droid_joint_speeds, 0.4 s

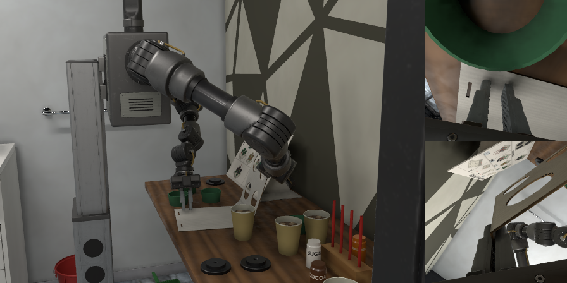R joints 58 44 -106 101 17 24 8, 479 -62 246, 17 98 -6, -66 7 -75, 2. L joints 53 37 -121 120 -25 -39 51, 232 136 18, -3 -38 -92, 100 -5 -2, 16. Torso joints 888. Base. Camera -91 -1553 614, 24 95 -20, 97 -25 -1

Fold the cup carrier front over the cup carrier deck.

[-0.01, 0.04, -0.17, 0.20, 0.19, -0.12, -0.78, 1.00, 0.01, 0.00, 0.00, 0.01, -0.01, 0.00, 0.01, 0.85, -0.003, 0.000, 0.000, 0.000]
